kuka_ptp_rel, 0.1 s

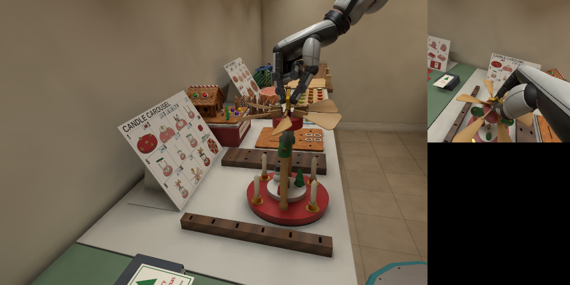R joints 27 -7 123 39 33 -38, 589 -124 312, 24 35 -91, 90 -43 7, 0, tips 21 52 176, 23 78 178, 9 64 89, -15 61 79, -31 60 73. Torso joints 536. Base. Camera 767 499 485, 3 -91 -41, -100 1 -10

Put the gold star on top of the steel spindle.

SET_thumb({thumb_x -0.1, thumb_y -1.1, thumb_z 0.0})
